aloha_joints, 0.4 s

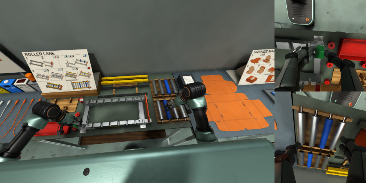R joints -5 16 127 17 -112 -94, 396 -279 127, 16 0 -99, -25 97 -4, 105, tips 0 -62 146, 12 60 147, -12 60 147. L joints -18 49 121 48 -92 -66, 334 369 84, 0 -4 -100, -1 100 -4, 20, tips 0 18 145, 12 -19 146, -12 -19 147. Torso joints 891. Base. Camera 124 -5 731, 55 -5 -83, -8 -100 0
[-0.316, 0.861, 2.113, 0.841, -1.611, -1.154, 0.16, 0.000, 0.018, 0.145, 0.012, -0.019, 0.146, -0.012, -0.019, 0.147, -0.083, 0.276, 2.219, 0.288, -1.949, -1.647, 0.83, 0.000, -0.062, 0.146, 0.012, 0.060, 0.147, -0.012, 0.060, 0.147, 0.891, 0.000, 0.000, 0.000]

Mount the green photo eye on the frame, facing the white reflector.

[-0.348, 0.988, 2.237, 0.905, -1.565, -0.988, 0.28, 0.000, 0.027, 0.145, 0.012, -0.026, 0.146, -0.012, -0.026, 0.147, 0.154, 0.231, 1.947, 0.252, -1.967, -1.667, 0.61, 0.000, -0.052, 0.145, 0.012, 0.041, 0.146, -0.012, 0.040, 0.146, 0.890, 0.000, 0.000, 0.000]
